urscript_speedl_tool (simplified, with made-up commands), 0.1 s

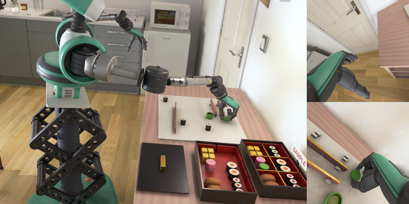R 413 659 1259, -1 100 0, 100 1 7, 18, tips 15 22 124, 15 68 125, 6 44 71, -10 41 63, -21 40 57. L -70 478 1763, 0 100 0, -88 0 -48, 96, tips 15 12 123, 21 -106 124, 4 -106 125, -13 -107 122, -28 -104 102. Base. Camera 689, 3 43 90, 100 -7 0

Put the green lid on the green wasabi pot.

right: speedl(in_tool([0.039, -0.099, -0.093, 0.00, 0.00, 0.22]), a=5)
right: rq_move(246)
right: set_thumb([0.000, 0.000, 0.000])
right: set_index([0.000, 0.000, 0.000])
right: set_middle([0.000, 0.000, 0.000])
right: set_ring([0.000, 0.000, -0.015])
right: set_little([-0.006, -0.002, -0.013])
left: speedl(in_tool([0.000, 0.000, 0.000, 0.00, 0.00, 0.00]), a=5)
left: rq_move(0)
left: set_thumb([0.000, 0.000, 0.000])
left: set_index([0.000, 0.000, 0.000])
left: set_middle([0.000, 0.000, 0.000])
left: set_ring([0.000, 0.000, 0.000])
left: set_little([0.000, 0.000, 0.000])
set_base([0.000, 0.000, 0.00])
